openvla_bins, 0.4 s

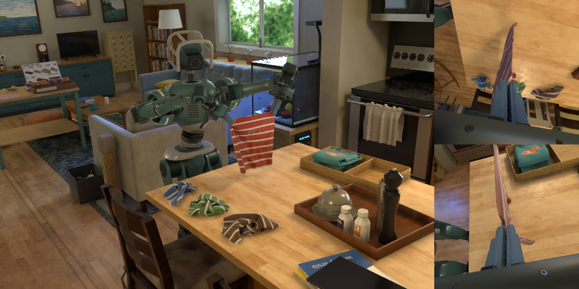R 59 -100 1871, 61 48 63, 60 24 -77, 3. L 263 -152 2008, -36 93 2, 58 24 -78, 2. Base. Camera 843, -5 -94 -33

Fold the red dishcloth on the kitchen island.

148 143 104 128 127 128 12 148 144 104 128 128 128 0 128 128 128
